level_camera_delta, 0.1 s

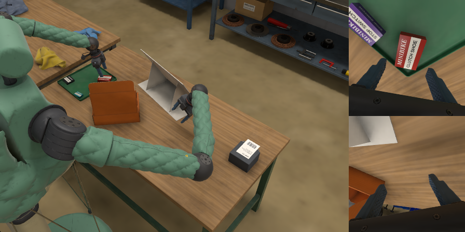R 34 1356 1345, -50 86 6, 56 38 -74, 80. L -454 1389 1776, 21 98 -3, 13 1 99, 75. Base. Camera 2251, 1 71 70, 100 -1 0

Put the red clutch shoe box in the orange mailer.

R500500500 L499500503501498501503 B500500500
